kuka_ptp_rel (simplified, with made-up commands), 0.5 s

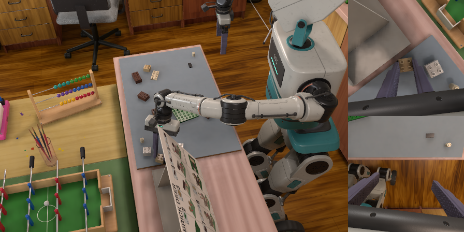R joints -4 116 22 130 -59 85 -136, 305 -318 1023, 0 0 -100, 0 -100 0, 128. L joints 100 10 -123 59 97 -77 116, 610 183 854, 11 31 -94, 94 -35 0, 30. Torso joints 328. Base. Camera 562 1138 2112, -1 -68 -73, -100 5 -3

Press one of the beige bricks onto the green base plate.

R: PTP_REL {A1 0.11, A2 -0.09, A3 -0.05, A4 0.01, A5 -0.01, A6 0.09, A7 -0.02}
L: PTP_REL {A1 2.75, A2 -0.28, A3 -0.14, A4 4.32, A5 0.73, A6 -0.09, A7 0.30}
L: GRIP(0.0)
